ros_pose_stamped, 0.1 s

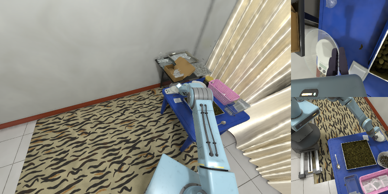R 791 271 55, 64 12 -76, -27 -89 -36, 4. Base. Camera 7 223 813, 56 32 -77, 50 -87 0
pose: {position: {x: 0.7912, y: 0.2714, z: 0.0548}, orientation: {x: -0.919, y: 0.191, z: -0.319, w: 0.129}}
gripper: {position: 0.0042}
base: {forward: 0.0000, left: 0.0000, turn_left: 0.000}

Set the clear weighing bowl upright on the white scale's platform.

pose: {position: {x: 0.7911, y: 0.2713, z: 0.0549}, orientation: {x: -0.919, y: 0.192, z: -0.319, w: 0.129}}
gripper: {position: 0.0242}
base: {forward: 0.0000, left: 0.0002, turn_left: 0.000}
